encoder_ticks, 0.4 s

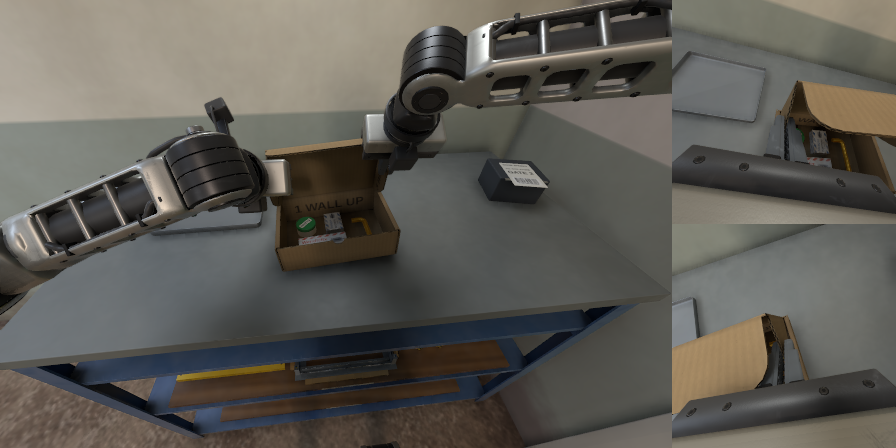R joints 119 37 -111 110 77 -70 78, 517 -140 180, 56 -3 -83, -5 -100 0, 4. L joints 70 31 -68 122 27 -95 73, 505 78 165, 81 -5 -58, -4 -100 3, 3. Torso joints 367. Base. Camera 122 -8 407, 74 -7 -67, -10 -100 0
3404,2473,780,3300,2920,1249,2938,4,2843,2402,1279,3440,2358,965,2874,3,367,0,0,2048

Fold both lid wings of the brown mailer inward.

3361,2437,705,3479,2552,1165,3292,0,2736,2461,1173,3512,2047,1023,2972,0,366,0,0,2048
